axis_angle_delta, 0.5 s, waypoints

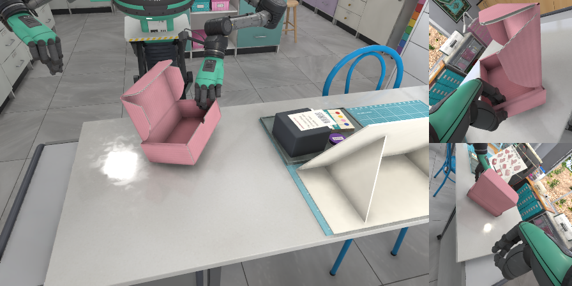R 517 -287 951, 7 -3 -100, 62 78 2, 0, tips 14 36 120, 25 50 126, 4 49 125, -10 44 54, -22 43 49. L 575 110 830, 1 3 -100, -89 45 0, 3, tips 15 -38 124, 25 -55 125, 7 -57 125, -10 -42 56, -22 -41 51. Base. Camera 1272 -10 1284, -74 16 -65, 20 98 2

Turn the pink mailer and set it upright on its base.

right position: 0.0 0.0 0.0; thumb: 0.5 3.2 -1.7; index: -0.7 -2.0 -1.1; middle: -0.1 -1.6 -1.2; ring: 0.0 -0.1 0.2; little: 0.1 -0.1 0.1
left position: -3.0 0.1 -2.7; rotation: -0.40 0.09 0.91 35.6; gripper: 0.0; thumb: 0.7 -4.2 -2.6; index: -0.7 2.2 -1.1; middle: -0.3 2.1 -1.2; ring: 0.0 -0.1 -0.1; little: 0.0 0.0 0.0
base: 0.0 0.0 0.0
